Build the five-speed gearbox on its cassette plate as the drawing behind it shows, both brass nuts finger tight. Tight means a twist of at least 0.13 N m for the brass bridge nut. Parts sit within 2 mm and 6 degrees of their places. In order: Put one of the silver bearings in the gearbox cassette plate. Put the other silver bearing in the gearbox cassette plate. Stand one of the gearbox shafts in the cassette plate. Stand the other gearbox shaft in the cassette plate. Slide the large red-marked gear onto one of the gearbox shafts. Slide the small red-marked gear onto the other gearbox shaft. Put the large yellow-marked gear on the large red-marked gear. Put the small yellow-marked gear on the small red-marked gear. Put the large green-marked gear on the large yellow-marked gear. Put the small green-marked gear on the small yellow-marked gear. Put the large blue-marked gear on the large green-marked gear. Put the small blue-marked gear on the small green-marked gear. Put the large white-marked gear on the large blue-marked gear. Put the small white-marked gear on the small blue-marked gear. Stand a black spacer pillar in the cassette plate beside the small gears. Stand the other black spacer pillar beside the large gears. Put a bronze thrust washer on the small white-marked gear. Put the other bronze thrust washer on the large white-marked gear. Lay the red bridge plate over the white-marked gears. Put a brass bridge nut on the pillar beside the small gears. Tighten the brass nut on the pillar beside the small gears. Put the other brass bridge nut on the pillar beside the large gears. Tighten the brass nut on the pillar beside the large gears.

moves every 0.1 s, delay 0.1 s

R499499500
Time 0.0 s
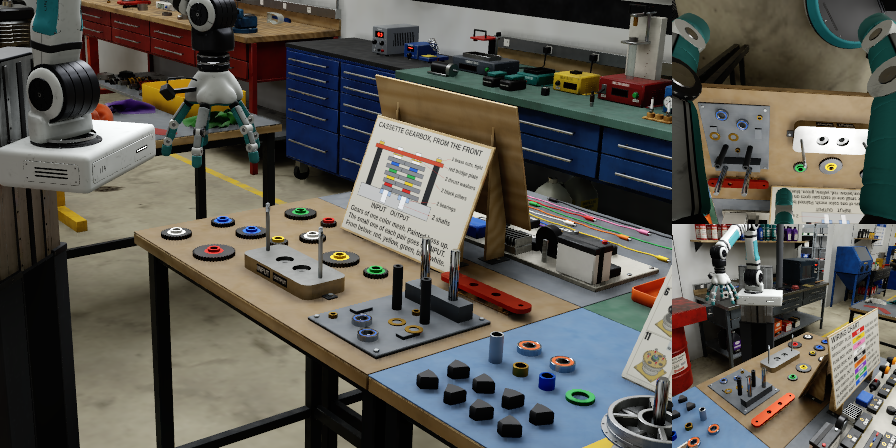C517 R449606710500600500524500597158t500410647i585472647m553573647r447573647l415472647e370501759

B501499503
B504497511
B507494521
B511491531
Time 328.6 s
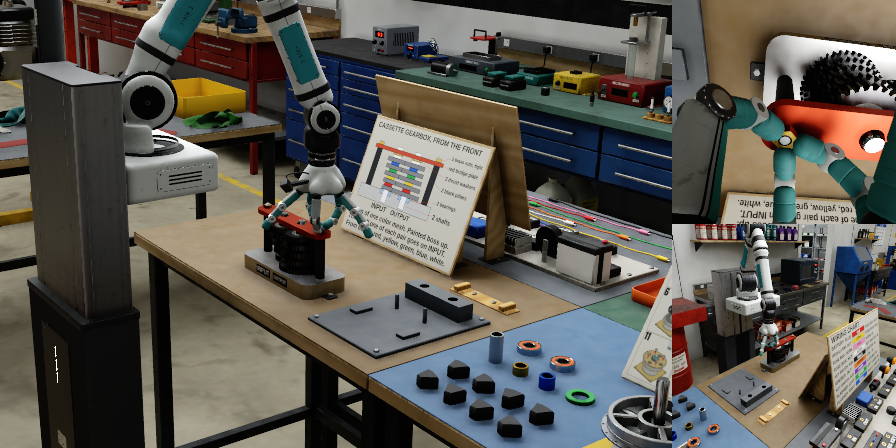C517 R497665770500600500528500596013t500486632i612464629m509512632r492512632l390464630e451512759

R500500500500551500500
R500500500500552499500
R500500500500552499500
R500500500500552500500
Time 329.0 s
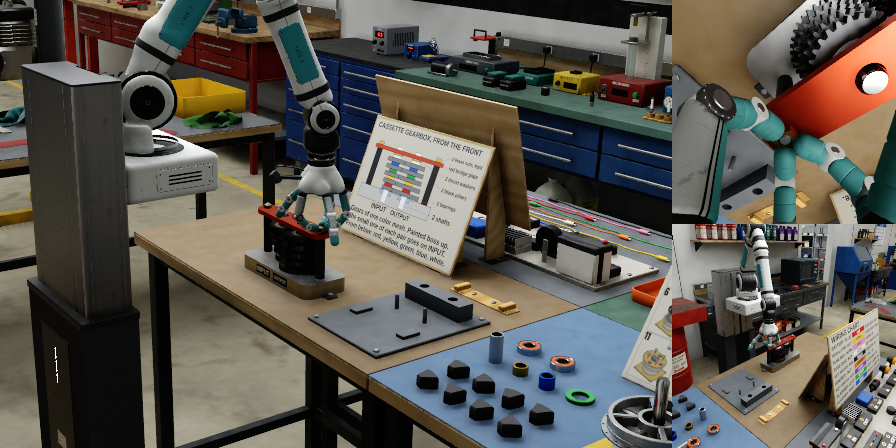C517 R497665770500600500588500548013t500486632i612464629m509512632r492512632l390464630e451512759

R500501500500552500500
R501501499500552500500
R501501499500552500500
R501501499500552499500
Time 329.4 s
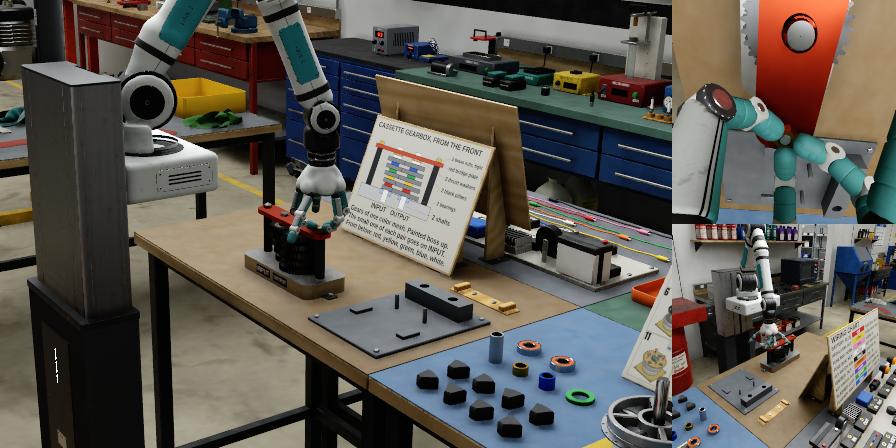C517 R497665770500600500596500471013t500486632i612464629m509512632r492512632l390464630e451512759

R501501499500551499500
R501501499500551500500
R501501499500552500500
R501501499500552500500
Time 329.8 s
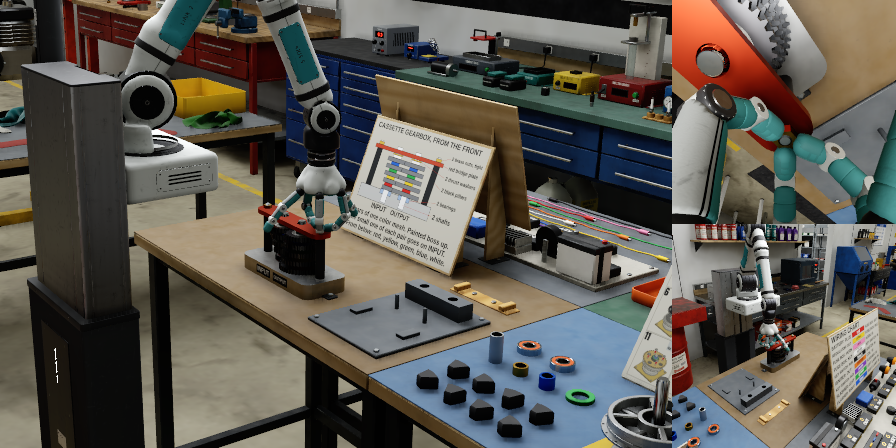C517 R497665771500600500547500412013t500486632i612464629m509512632r492512632l390464630e451512759

R501501498500552500500
R500501498500552500500
R500501498500552499500
R500501498500552500500
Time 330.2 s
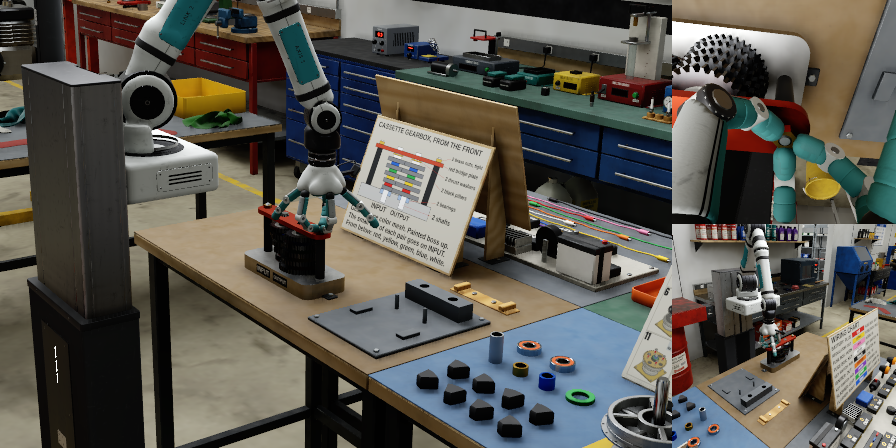C517 R497665771500600500470500405013t500486632i612464629m509512632r492512632l390464630e452512759

R500501498500551500500
R500501498500551500500
R499501498500538500500
R499501498500517500500
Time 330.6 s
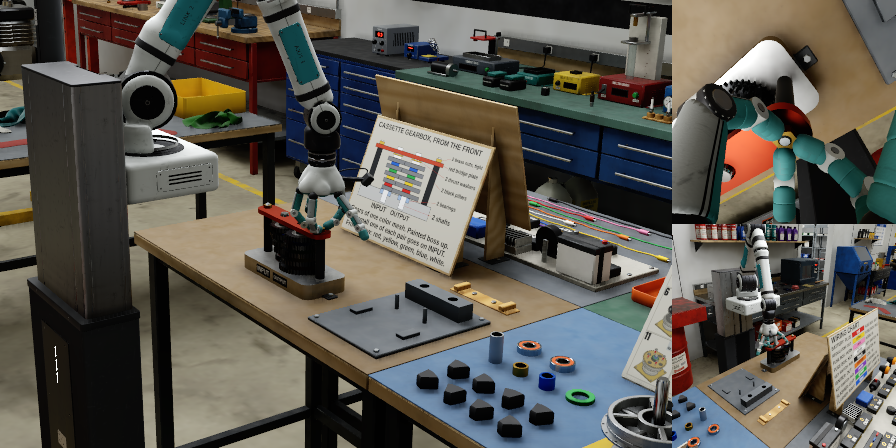C517 R497665771500600500413500451013t500486632i612464629m509512632r492512632l390464630e452512759

hold
hold
Rt500509493m495492494r505493494
R499501498500498501500t500503498m498498498r502498498l499500500
R499501498500496501500t500499500m500501500r500501500l500499500
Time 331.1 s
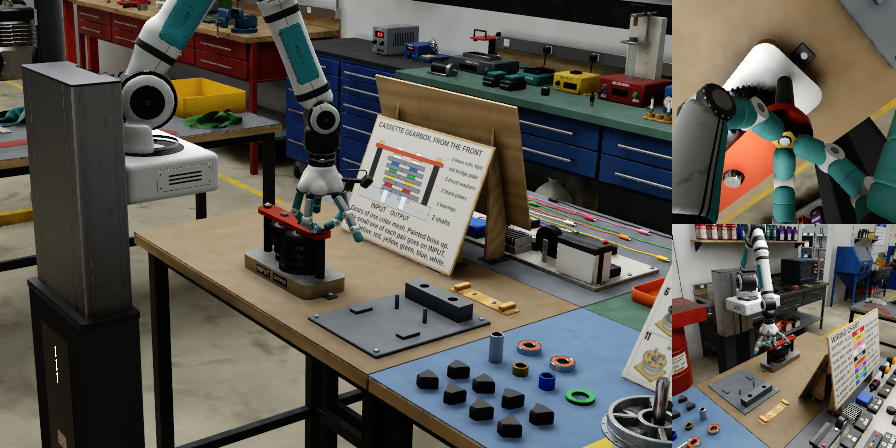C517 R497665771500600500409500458013t500486632i612464629m509512632r491512632l390464630e451512759

R499501498500495500500l501500500
R499501499500491500500t500499500m501501500r499501500
R499500499500485500500t500499500r499501500
R500500499500471500500t500496500m503503500r498503500
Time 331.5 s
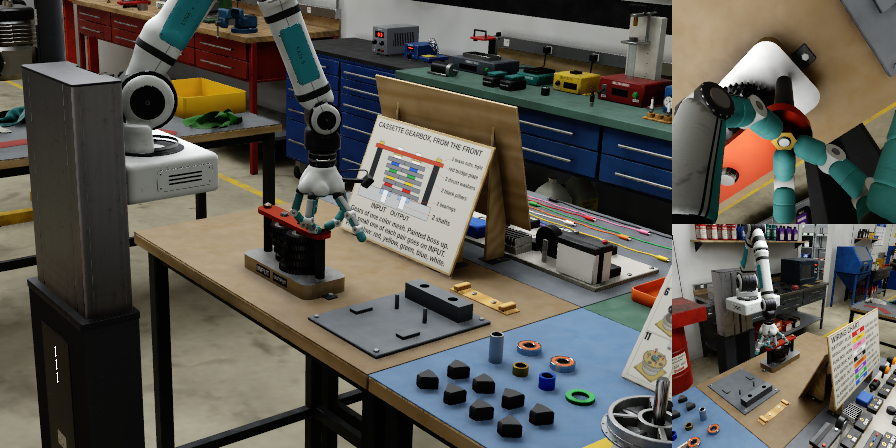C517 R497665770500600500414500449016t500484632i612464629m509514632r491513632l392464631e452512759

R500500499500456500500t500492500m505505500r496505500l497500499
R499499499500450500500t500494500i501500500m504504500l499500500
R499499499500449500500l500500501
R499499499501449500500l499500499
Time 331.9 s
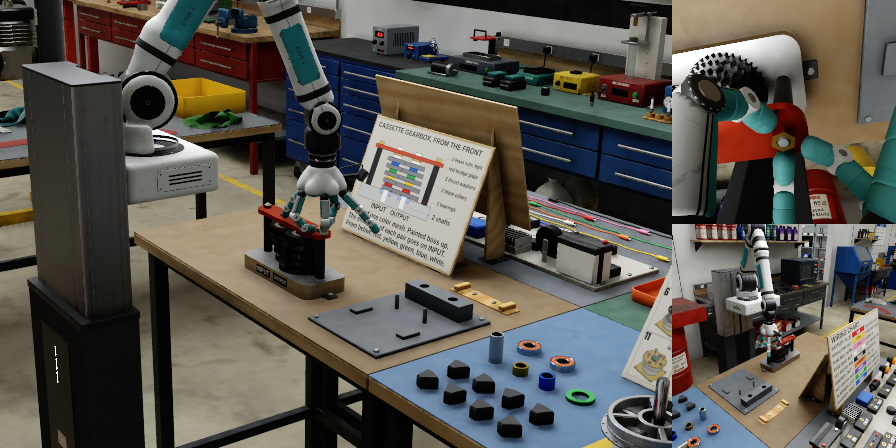C517 R497665770500600499463499407028t500477632i613463629m513518632r487518632l390464631e452512759

R500500499501449500500l498500499
R500499499500449500500
R499499499500449500500
R499499499500449500500l499500499
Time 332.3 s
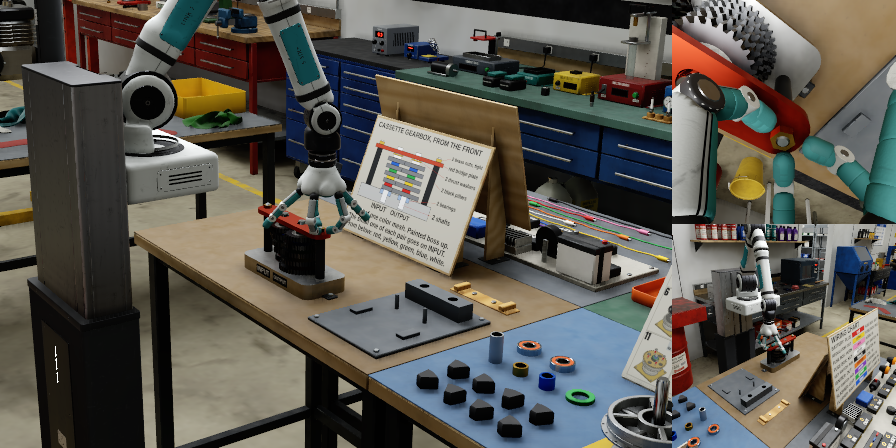C517 R497665770500600500539500408030t500477632i613464629m514518632r486518632l388464630e452512759

R499500499500450500500
R500500499500450500500
R500499499500449500500
R499499499500449500500
